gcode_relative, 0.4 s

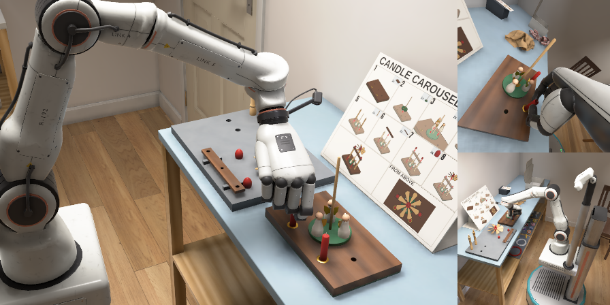R 575 -135 877, -1 -4 -100, -8 -100 4, 0, tips 24 50 154, 26 80 157, 9 64 89, -15 61 79, -31 59 72. Base. Camera 129 -967 1609, 29 80 -53, 94 -34 0

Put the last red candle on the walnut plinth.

G91 G1 X0.0 Y0.0 Z-1.1 A0.0 B0.0 C0.0 S2.9
M100 (thumb) -1.3 -9.6 3.2
M100 (index) -1.5 10.8 4.3
